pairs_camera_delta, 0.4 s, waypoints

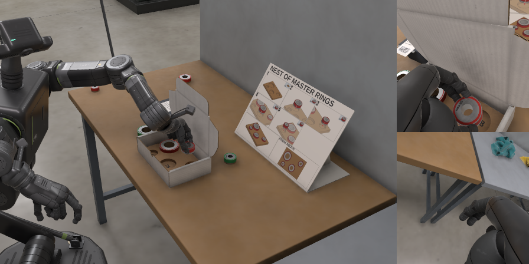R -359 217 1196, 0 84 54, 100 0 0, 76, tips 15 1 124, 24 92 126, 6 92 126, -10 40 66, -22 40 59. L -37 44 1563, 36 79 50, -5 55 -83, 36, tips 14 -18 124, 24 -70 126, 6 -69 125, -11 -43 55, -22 -42 50. Base. Camera 981, 0 -84 -54

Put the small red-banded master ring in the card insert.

R: position x=+0 y=+0 z=+0 rotation rx=+0.2 ry=+0.9 rz=+0.1 grip=+1 thumb thumb_x=+0 thumb_y=+0 thumb_z=+0 index index_x=+0 index_y=+0 index_z=+0 middle middle_x=+0 middle_y=+0 middle_z=+0 ring ring_x=+0 ring_y=+0 ring_z=+0 little little_x=+0 little_y=+0 little_z=-1 | L: position x=+4 y=+7 z=+9 rotation rx=-0.1 ry=+0.1 rz=+0.3 grip=-14 thumb thumb_x=+3 thumb_y=-24 thumb_z=-6 index index_x=-2 index_y=+12 index_z=-3 middle middle_x=+0 middle_y=+11 middle_z=-4 ring ring_x=+1 ring_y=+1 ring_z=+0 little little_x=+0 little_y=+0 little_z=+0 | base forward=+0 left=-1 turn_left=+0.0
